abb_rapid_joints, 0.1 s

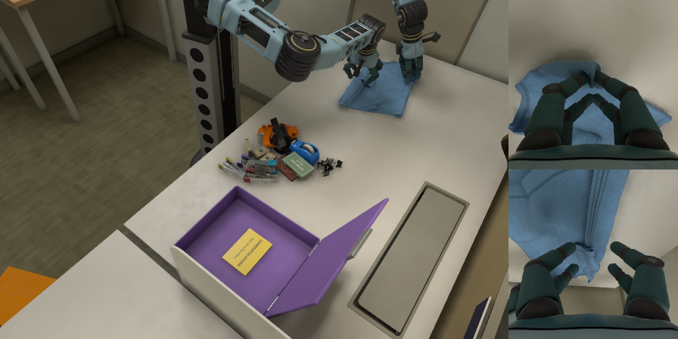R joints 75 19 -92 92 -97 62 71, 442 69 825, 0 39 -92, -100 -1 0, 46, tips 18 -31 131, 19 31 131, -19 31 131, -19 -31 131. L joints 82 33 -101 80 -110 68 -6, 588 189 801, 26 9 -96, 50 -86 5, 0, tips 19 6 132, 19 -11 133, -19 -5 132, -19 5 132. Torso joints 652. Base. Camera 586 -1025 1563, -29 57 -77, 89 45 0
T_ROB_R: MoveAbsJ [75.5,18.9,-92.4,91.8,-97.1,61.6,71.4], vmax, fine, tool0;
T_ROB_R: g_MoveTo 46.2;
T_ROB_R: Set_thumb [18.3,-31.2,131.0];
T_ROB_R: Set_index [18.6,31.2,131.2];
T_ROB_R: Set_middle [-18.6,30.7,130.9];
T_ROB_R: Set_ring [-18.6,-30.6,131.0];
T_ROB_L: MoveAbsJ [81.8,33.4,-100.5,79.8,-110.4,68.5,-6.5], vmax, fine, tool0;
T_ROB_L: g_MoveTo 0.4;
T_ROB_L: Set_thumb [19.4,6.0,132.4];
T_ROB_L: Set_index [18.6,-10.6,132.8];
T_ROB_L: Set_middle [-18.6,-5.0,131.9];
T_ROB_L: Set_ring [-18.6,5.2,131.9];
Set_torso [651.6];
Set_base [0.0,0.0,0.0];

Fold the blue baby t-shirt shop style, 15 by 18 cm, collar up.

T_ROB_R: MoveAbsJ [76.4,12.3,-92.0,87.2,-96.9,63.3,73.6], vmax, fine, tool0;
T_ROB_R: g_MoveTo 46.4;
T_ROB_R: Set_thumb [18.3,-31.5,131.1];
T_ROB_R: Set_index [18.6,31.4,131.1];
T_ROB_R: Set_middle [-18.6,30.9,130.9];
T_ROB_R: Set_ring [-18.6,-30.8,131.0];
T_ROB_L: g_MoveTo 0.2;
T_ROB_L: Set_thumb [18.7,-13.0,122.4];
T_ROB_L: Set_index [18.6,17.4,117.7];
T_ROB_L: Set_middle [-18.6,18.1,117.8];
T_ROB_L: Set_ring [-18.6,-17.9,117.8];
Set_base [0.0,-0.1,0.0];
